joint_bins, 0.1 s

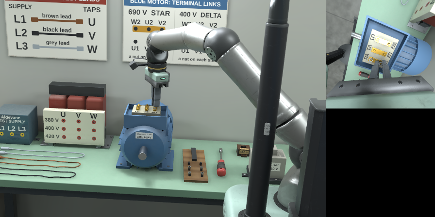R joints -73 42 -42 73 28 75 95, 442 458 243, 0 0 -100, 89 45 0, 9. Torso joints 513. Camera -1182 352 800, 94 5 -34, 6 -100 4

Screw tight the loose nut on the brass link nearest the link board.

124 130 120 129 134 129 169 0 128
